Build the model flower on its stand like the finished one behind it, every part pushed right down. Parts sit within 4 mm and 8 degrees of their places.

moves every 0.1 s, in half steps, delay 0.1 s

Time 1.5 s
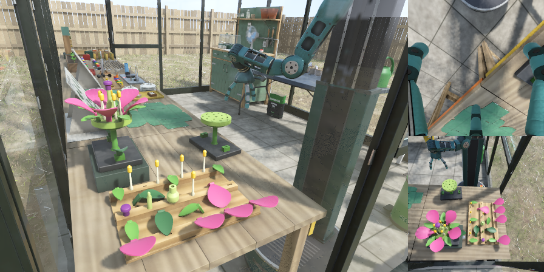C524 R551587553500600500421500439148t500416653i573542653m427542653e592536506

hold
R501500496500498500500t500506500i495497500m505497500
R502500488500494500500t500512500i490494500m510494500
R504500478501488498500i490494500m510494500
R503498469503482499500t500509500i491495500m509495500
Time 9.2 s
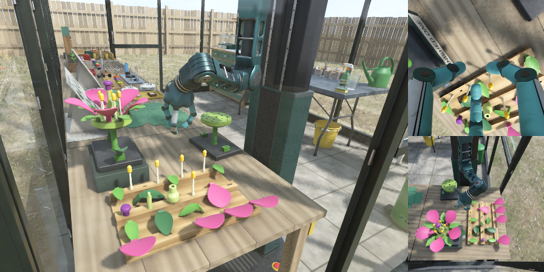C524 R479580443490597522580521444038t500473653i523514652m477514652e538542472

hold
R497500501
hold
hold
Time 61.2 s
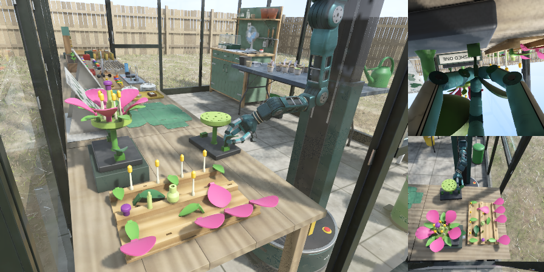C524 R528609484424540449525445420002t500491651i509505652m493504651e633572534

R498488493506502494500t502515491i481481483m509500496
R497488490510502491500t502515491i481480483m509500496
Rt502511494i485484488m506501498
Rt501510494i487485489m505501498
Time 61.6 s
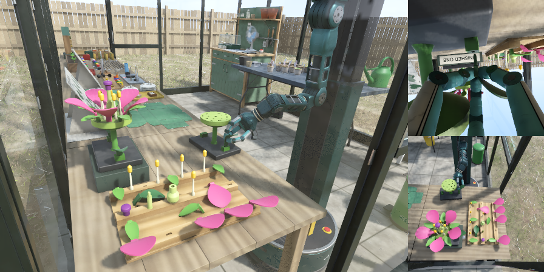C524 R527608483425544451522447418002t500491651i509505652m493504651e630572533

Rt501510494i486485488m505501498
Rt501510494i484484487m505501498
R500500500497500501500t501510494i483484486m505501498
R499504502493498508500t501510494i484484486m505501498
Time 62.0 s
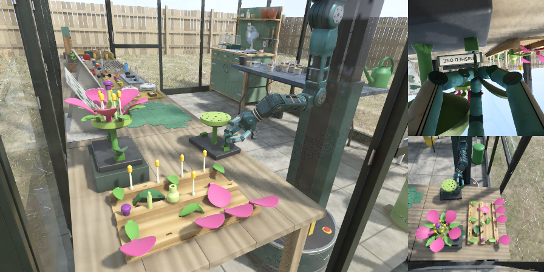C524 R527608483425545451522448418003t500491651i509505652m492504651e630572532

R499508502491498512500t501510494i484484487m505501498
R499508502495500509500t501510494i485484487m505501498
R504506501t501511495i485484488m505501499
R507504505t501511495i485484488m505501499
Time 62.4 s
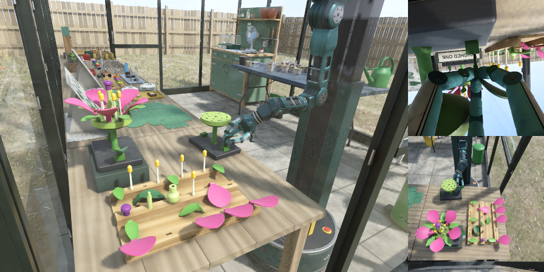C524 R527609483423538449526445420003t500490651i509505651m492504651e632572533

R507502505503500497500t501511494i484484487m506501498
R500500500509500486500t501511494i484484486m506501498
R493500495515500476500t501511494i483484486m506501498
R492502493516500474500t501510494i484484486m506501498
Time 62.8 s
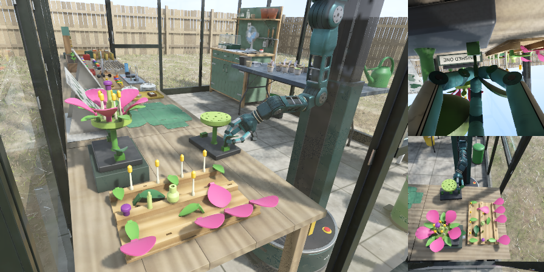C524 R528609484425545451522447418003t500491651i509505652m492504651e631572533

R494504494514500479500t501512493i483483486m508500497
R498510495t502514492i481482484m510498495
R499512497t502515491i480482483m512497494
Rt502514492i481482484m512497494
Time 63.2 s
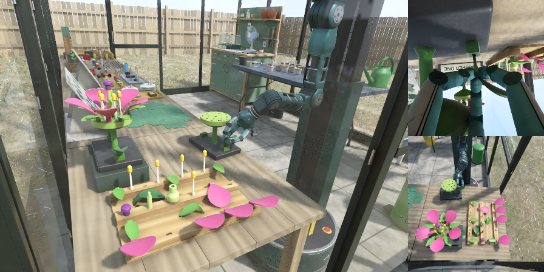C524 R526609482430556455517452414002t500491651i509505651m492504651e625573529

Rt502514492i481482484m512498495
Rt502514492i481482484m512498495
Rt502514492i481482484m512498495
Rt502514492i481482484m511498495
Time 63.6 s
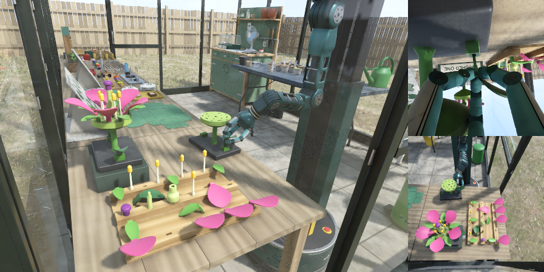C524 R526609482430556455517452414002t500491651i509505651m493504651e625573529

R502508501501500496500t502514492i481482484m511498495
R504508501501500498500t502514492i481482484m511498495
R505506504493500508500t502514492i481482484m511498495
R510506508487500519500t502514492i481482484m511498495
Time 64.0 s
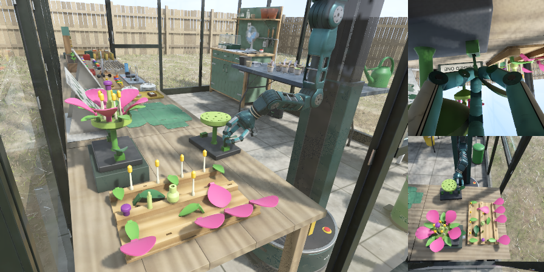C524 R527609483430555454517451414002t500491651i509505652m493504651e625573529

R512506509483500524500t502514491i481482483m511499495
R509504505486500522500t502515491i481481483m511499495
R499500497491500514500t502514492i482482485m509500497
R494496494t502514492i482482484m509500496
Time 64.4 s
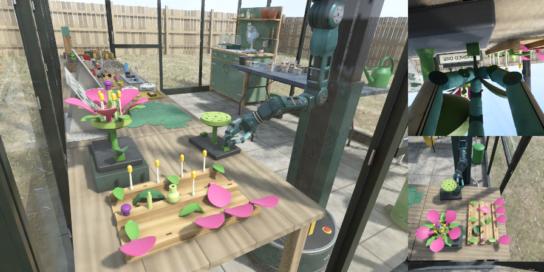C524 R528609484423539449525446420002t500491651i509505651m493504651e632572534

R493494495t501510495i486485489m505501499
R495492496501500498500t501511494i485484488m507500497
R501494498505500491500t501510494i486485488m505501498
R503492499509500488500t501510494i484484486m505501498
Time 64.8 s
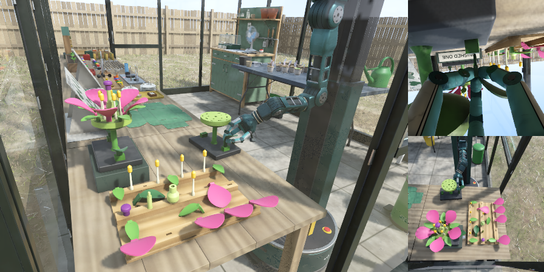C524 R527608483423539449525445420002t500491651i509505652m493504651e632572533

Rt501510494i484484486m505501498
R500498500503500497500t501510494i484484487m505501498
Rt501510494i485485487m505501498
Rt501510495i485485488m505501499
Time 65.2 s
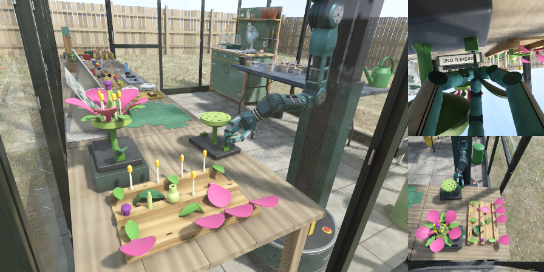C524 R527607483425545451522448418002t500491651i509505652m492504651e630572532

R499502502499500504500t501510495i485484488m505501499
R499506504497500514500t501510494i484484487m505501498
R501510504496500518500t501511494i484484487m506501498
R502508501t501511494i484484487m505501498
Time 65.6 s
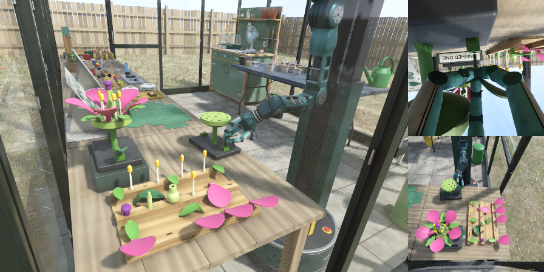C524 R527608483423540451526448418002t500491651i509505652m493504651e631572533

R504506501t501510494i485484487m505501498
R507504505t501510494i485484487m505501498
R506504506503500497500t501510494i484484487m505501498
R499502502511502487500t501510495i484484487m505501499
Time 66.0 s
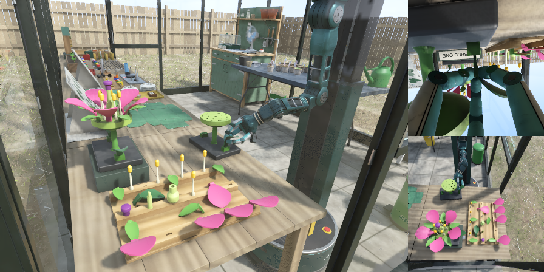C524 R528609484422537450527448419003t500490651i509505652m492504651e633572534

R494500498517502476500t501510495i484484487m506501499
R494502494518502473500t501512493i483483486m508500497
R494506494514500478500t502514492i481482483m510499495
R495510496t502515491i479481482m512497494
